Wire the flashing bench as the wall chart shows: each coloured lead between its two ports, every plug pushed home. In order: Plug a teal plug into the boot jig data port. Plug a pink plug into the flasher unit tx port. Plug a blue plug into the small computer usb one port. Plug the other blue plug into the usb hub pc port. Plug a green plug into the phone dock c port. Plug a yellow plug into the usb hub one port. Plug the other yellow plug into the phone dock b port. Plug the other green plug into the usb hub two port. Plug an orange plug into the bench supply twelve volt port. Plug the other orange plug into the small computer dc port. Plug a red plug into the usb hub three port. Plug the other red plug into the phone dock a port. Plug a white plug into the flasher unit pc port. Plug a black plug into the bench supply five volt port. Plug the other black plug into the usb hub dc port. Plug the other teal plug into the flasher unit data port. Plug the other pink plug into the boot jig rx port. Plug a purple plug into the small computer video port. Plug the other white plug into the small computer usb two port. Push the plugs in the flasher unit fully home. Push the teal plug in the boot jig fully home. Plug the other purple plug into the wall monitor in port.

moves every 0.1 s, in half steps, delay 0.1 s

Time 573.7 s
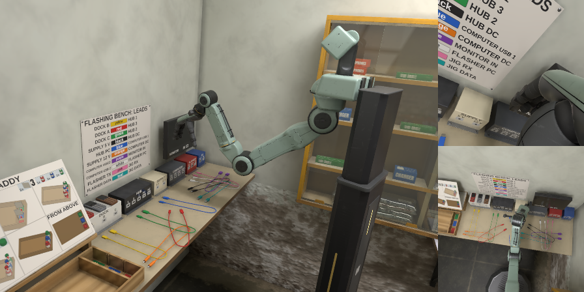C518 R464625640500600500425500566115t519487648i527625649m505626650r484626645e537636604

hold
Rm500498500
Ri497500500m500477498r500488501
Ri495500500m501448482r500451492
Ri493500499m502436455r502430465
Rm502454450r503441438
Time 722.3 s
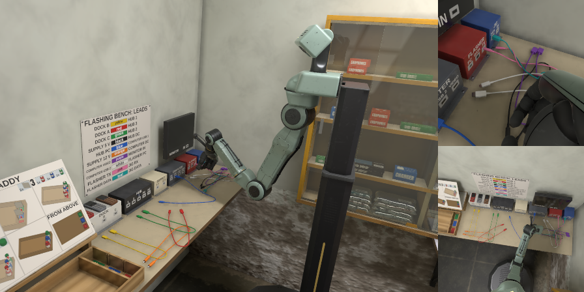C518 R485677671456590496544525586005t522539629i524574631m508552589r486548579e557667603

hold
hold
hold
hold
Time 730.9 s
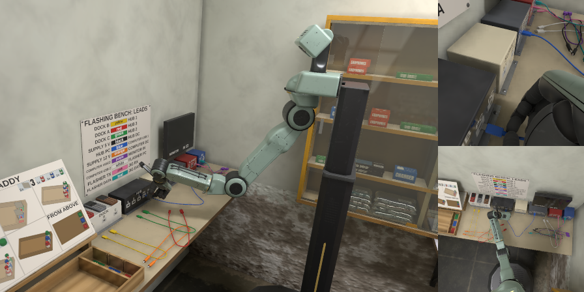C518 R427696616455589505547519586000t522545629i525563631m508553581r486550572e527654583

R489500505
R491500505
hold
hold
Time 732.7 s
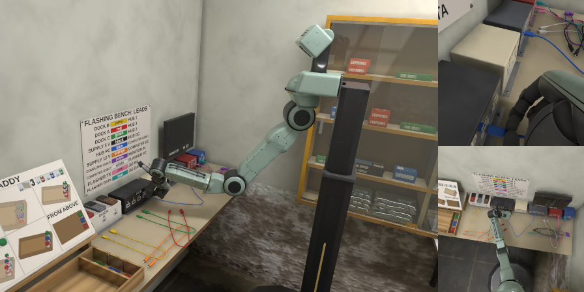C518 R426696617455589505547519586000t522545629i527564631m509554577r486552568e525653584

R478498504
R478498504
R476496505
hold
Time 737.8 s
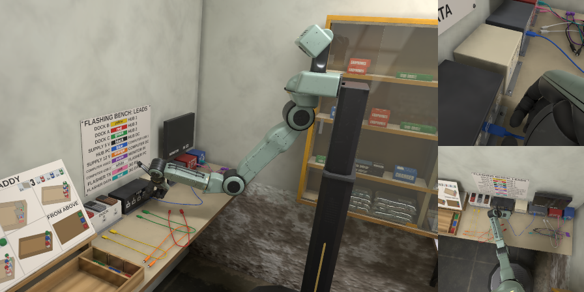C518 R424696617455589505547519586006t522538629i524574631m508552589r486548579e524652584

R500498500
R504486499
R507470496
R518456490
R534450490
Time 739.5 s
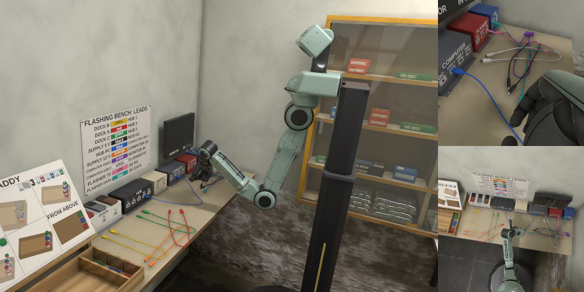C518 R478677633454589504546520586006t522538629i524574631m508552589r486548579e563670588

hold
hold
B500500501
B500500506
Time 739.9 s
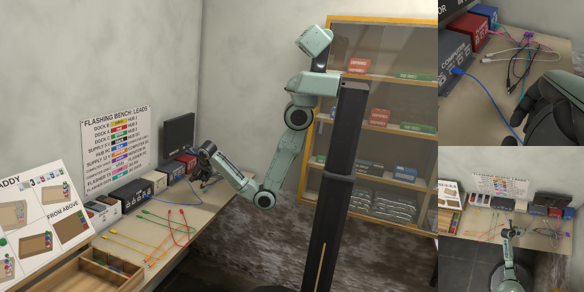C518 R478677633455589505547519586006t522538629i524574631m508552589r486548579e563670588

B500500516
B500500528
R499498498 B500500538
R499500496 B500500546
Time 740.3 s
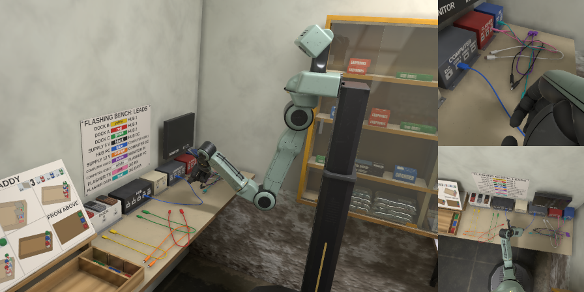C518 R475677627455589502543519588006t522538629i524574631m508552589r486548579e562670586

B500500553
B500500558
B500500562
B500500562
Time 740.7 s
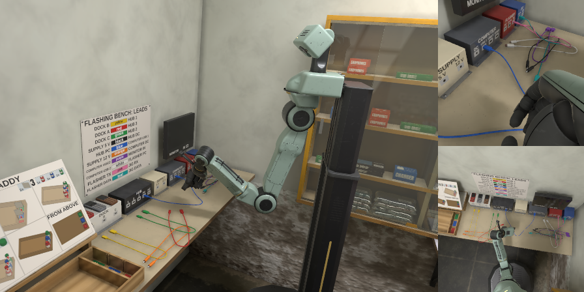C518 R469677606455589495529519594006t522538629i524574631m508552589r486548579e561670579

B500500561
B500500558
B500500554
B500500547
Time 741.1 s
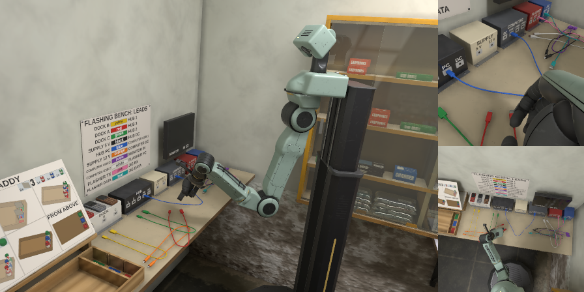C518 R466677581457589487511519598006t522538629i524574631m508552589r486548579e561670571

B500500538
B500500528
B500500518
R499498504 B500500508
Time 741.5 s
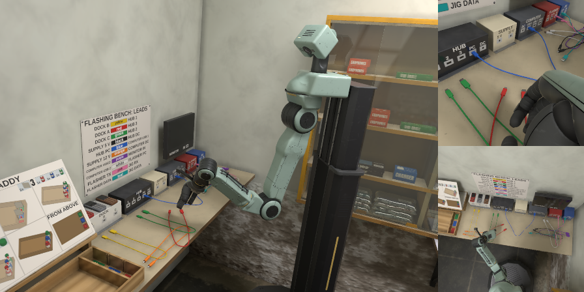C518 R466677564458589482499519598006t522538629i524574631m508552589r486548579e562670566

B502500508
R500500500 B505500518
B508500532
R499502496 B511500543
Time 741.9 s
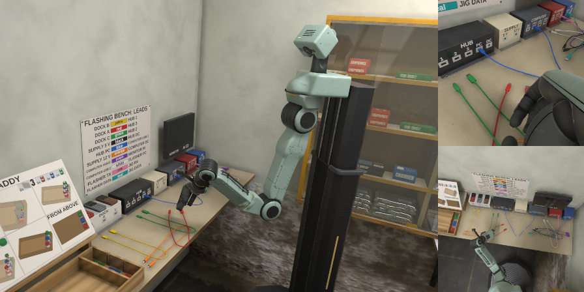C518 R466677559459589480495519598006t522538629i524574631m508552589r486548579e561670564

B513501551
B514501556
B514501556
B514501553
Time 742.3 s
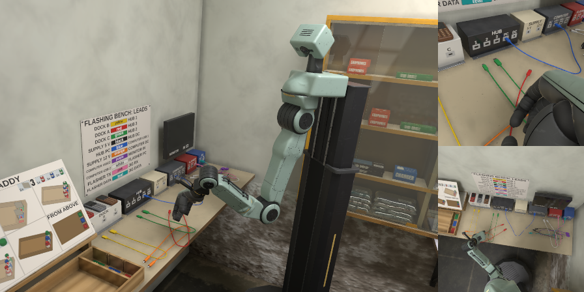C518 R464677537463589475480519596006t522538629i524574631m508552589r486548579e558670557

B512501548
B510500539
B507500527
B504500515
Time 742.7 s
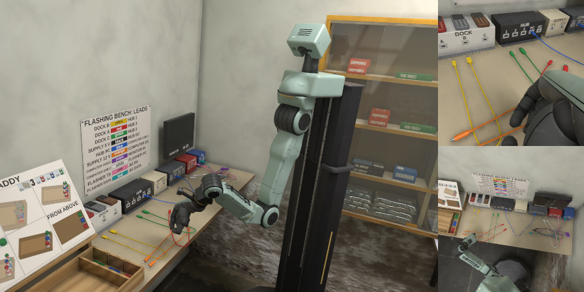C518 R466677516467589470467519592006t522538629i524574631m508552589r486548579e556670549

R499498502
hold
R501500502
hold
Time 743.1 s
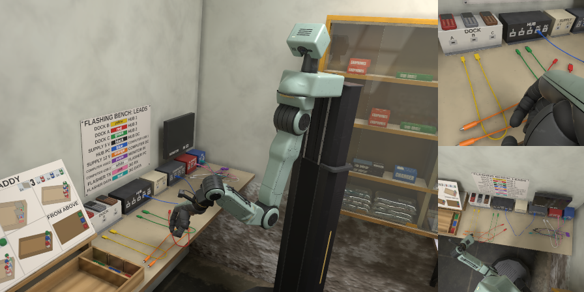C518 R467677512467589469464519591006t522538629i524574631m508552589r486548579e556670548

hold
hold
R478506540502514501500
R457512580505526503500
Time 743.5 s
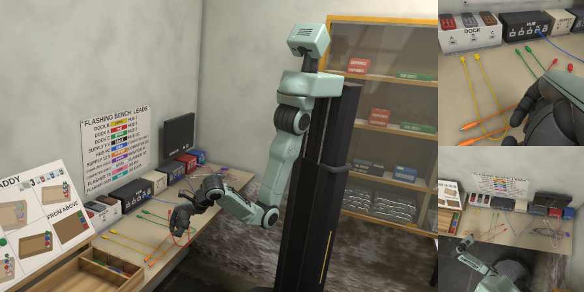C518 R466677513467589469465519592006t522538629i524574631m508552589r486548579e556670548

R448514593507530502500
R448514593509532502500
R448514593509532502500
R448514593509532502500
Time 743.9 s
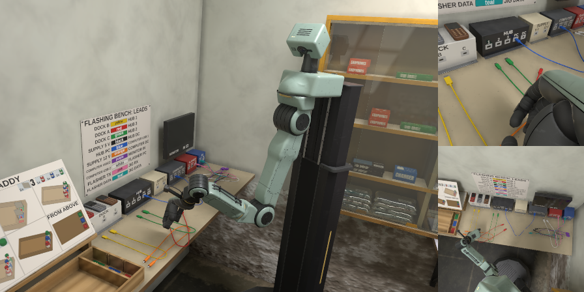C518 R454680534460590482487514598006t522538629i524574631m508552589r486548579e552669549

R449514595509532502500
R449514595509532502500
R448514593509532502500
R448514593509532502500
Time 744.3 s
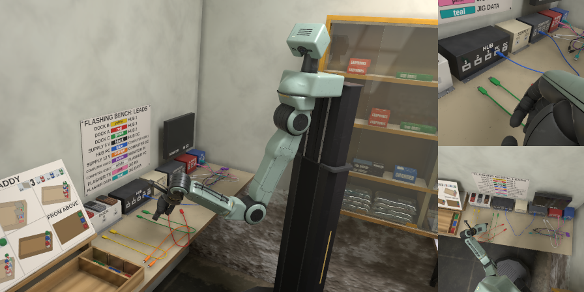C518 R442684555457590497510509599006t522538629i524574631m508552589r486548579e543667551

R448516593508532500500
R451524588508532500500
R463548565508530500500
R478570540508528500500
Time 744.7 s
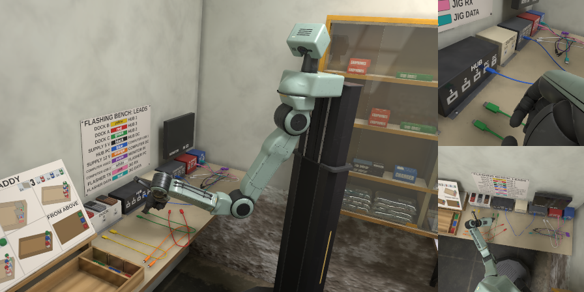C518 R431689574458590512534503594006t522538629i524574631m508552589r486548579e531662553

R491552517506518498500
R497518505502508499500
hold
hold
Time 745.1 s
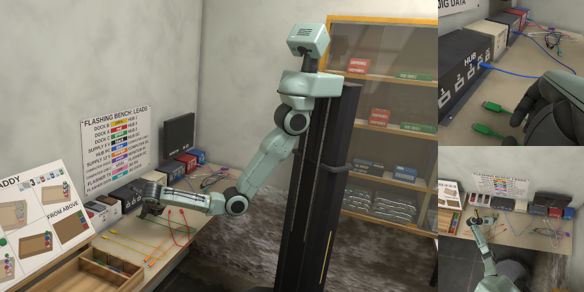C518 R429697578461590519544500590006t522538629i524574631m508552589r486548579e525660553

hold
hold
hold
hold
hold
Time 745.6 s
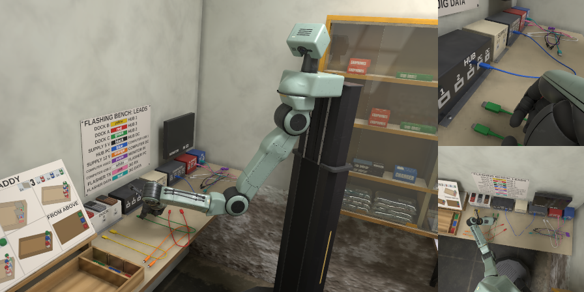C518 R429697578461590519544500590006t522538629i524574631m508552589r486548579e525660553

hold
hold
hold
hold
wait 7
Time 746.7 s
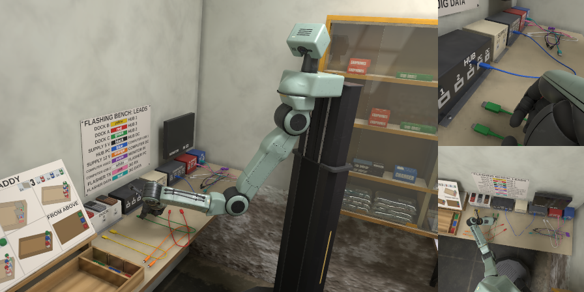C518 R429697578461590519544500590006t522538629i524574631m508552589r486548579e525660553

hold
hold
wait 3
R501486510500486500500t500498500i500502500
R501478518500474500500
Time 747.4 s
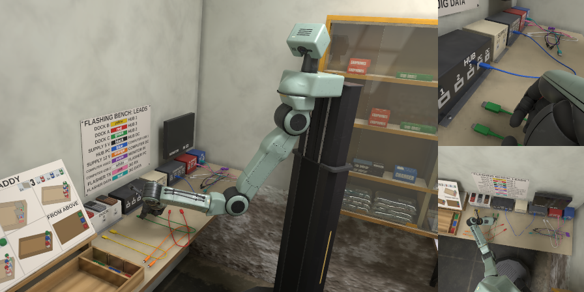C518 R429697578461590519544500590006t522538629i524574631m508552589r486548579e525660553

R504496522500470500500
R504518520501470502500
R502518512501480502500
hold
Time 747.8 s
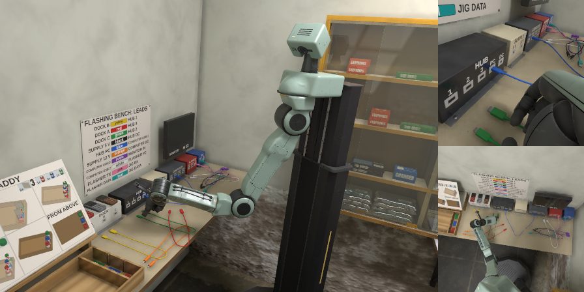C518 R429697582458590510524500597009t522536629i524576631m508553589r486548579e533664557

hold
hold
hold
hold
R499500498
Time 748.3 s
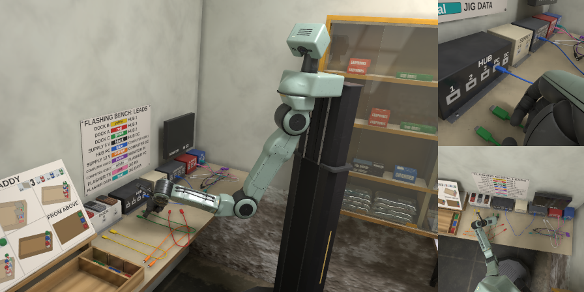C518 R429697582457590509521500598009t522536629i524576631m508553589r486548579e535665557

hold
hold
hold
hold
R480522504
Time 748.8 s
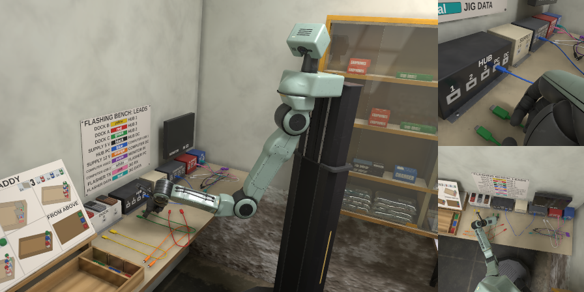C518 R429698582457590509521500598009t522536629i524576631m508553589r486548579e535665557

R464542506
R475544506
R492532502
R502516501
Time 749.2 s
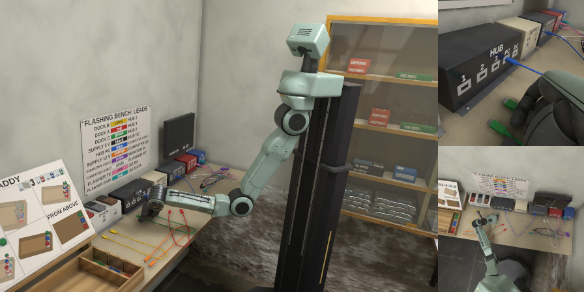C518 R424705583457590509521500598009t522536629i524576630m508553589r486548580e531663557

hold
hold
hold
hold
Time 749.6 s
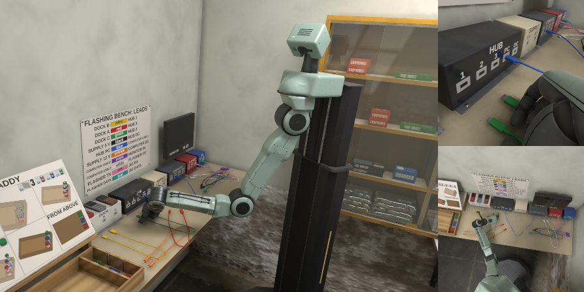C518 R424706583457590509521500598009t523537628i524576630m508553589r486548579e531663557

hold
Rt499502501i500498501
Rt499504501i500495501
Ri500495500
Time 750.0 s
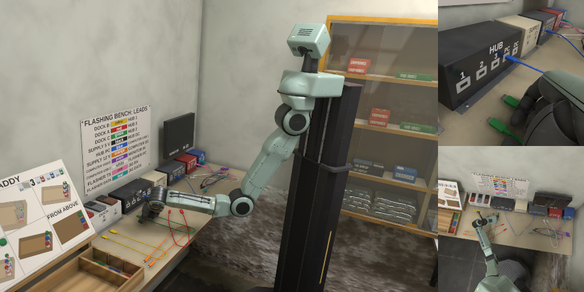C518 R424706583457590509521500598007t523537628i524575631m508553589r486548579e531663557

Ri501495500
Ri501495500
Rt500502500i501495500
Rt499503500i500495500
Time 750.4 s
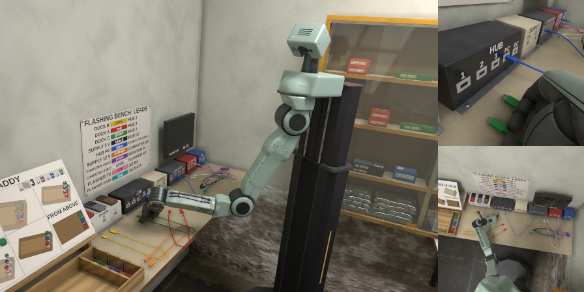C518 R424706583456590509521500598001t523541628i525568631m508553589r486548579e531663557

Rt499503500i500495500
Rt499504501
Ri500497500
Rt500504501i501495499
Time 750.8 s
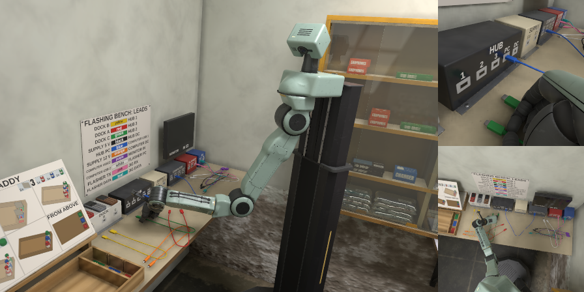C518 R424706583456590509521500598000t523544628i525563631m508552589r486548579e531663557

Rt499500500i500499499
Rt500502499i501497498
Rt500504498i501495497m500500497r500500497
Rt500505498i501494497m500500496r500500496
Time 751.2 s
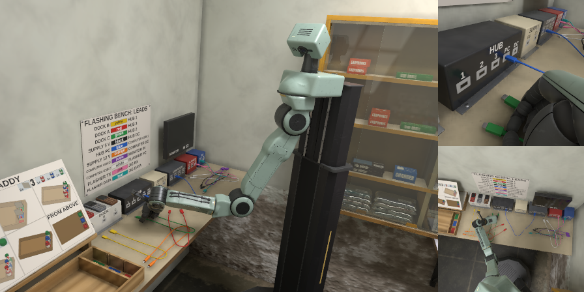C518 R424706583457590509521500598000t523545628i525563631m508553589r486548579e531663557

hold
Rm500500496r500500497
Rm500500496r500500497
Rm500500496r500500497
